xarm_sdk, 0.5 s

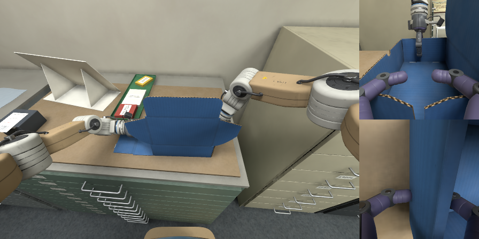R 491 -125 29, 1 29 -96, 3 96 29, 21, tips 0 -17 130, 0 21 129. L 486 77 97, 3 -100 -7, -100 -3 0, 31, tips 0 25 130, 0 -23 130. Base. Head 0 46. Camera 96 2 553, 70 0 -72, 0 -100 0
right.set_servo_cartesian([490.5, -125.2, 28.5, 163.4, -0.1, 178.0])
right.set_gripper_position(144)
right.move_thumb(0.0, -17.3, 129.8)
right.move_index(0.0, 20.7, 129.2)
left.set_servo_cartesian([486.4, 76.6, 97.3, -175.7, -86.2, -92.6])
left.set_gripper_position(208)
left.move_thumb(0.0, 24.5, 130.0)
left.move_index(0.0, -22.9, 130.2)
base.move(0.0, 0.0, 0.0)
head.move(0.0, 45.8)

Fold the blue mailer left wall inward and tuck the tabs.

right.set_servo_cartesian([491.2, -129.3, 20.4, 176.7, -0.1, 178.1])
right.set_gripper_position(8)
right.move_thumb(0.0, -3.9, 121.9)
right.move_index(0.0, -0.9, 118.8)
left.set_servo_cartesian([483.6, 77.5, 89.0, -182.0, -86.9, -86.1])
left.set_gripper_position(218)
left.move_thumb(0.0, 24.9, 130.1)
left.move_index(0.0, -23.6, 130.4)
base.move(0.1, 0.0, 0.0)
head.move(-0.2, 45.7)
